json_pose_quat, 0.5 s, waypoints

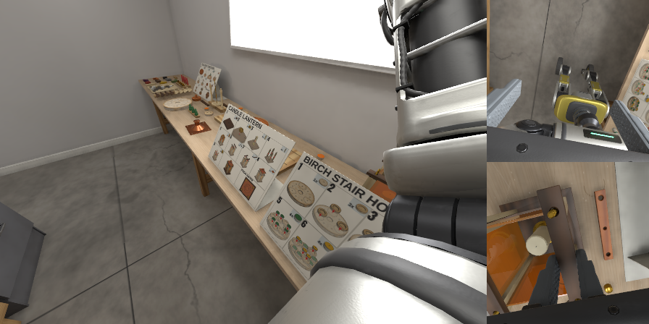R 113 -595 1023, -2 0 -100, 0 100 0, 21. L 305 152 1414, 0 0 -100, 0 -100 0, 110. Base. Head -35 40. Camera 110 -49 1372, 63 -44 -64, -57 -82 0
{"right": {"position": [0.113, -0.595, 1.023], "rotation": [0.010, -0.002, -1.000, 0.000], "gripper": 0.021}, "left": {"position": [0.305, 0.152, 1.414], "rotation": [0.000, -1.000, 0.000, 0.001], "gripper": 0.110}, "base": [0.000, 0.000, 0.000], "head": [-0.609, 0.696]}

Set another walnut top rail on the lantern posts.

{"right": {"position": [0.114, -0.595, 1.018], "rotation": [0.011, -0.002, -1.000, -0.001], "gripper": 0.000}}
